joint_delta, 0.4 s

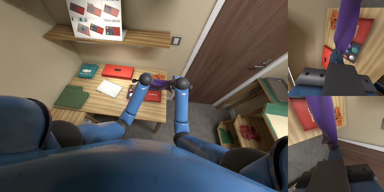R joints -9 11 116 -6 -87 -83, 602 -155 329, 64 0 -77, 77 0 64, 3. L joints -24 15 110 -15 -88 -71, 601 48 332, 64 0 -77, -77 0 -64, 2. Torso joints 826. Base. Camera 98 9 936, 50 7 -86, 14 -99 0

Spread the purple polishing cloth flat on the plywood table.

R490448561494474506497 L478453558492467513498 B500500500
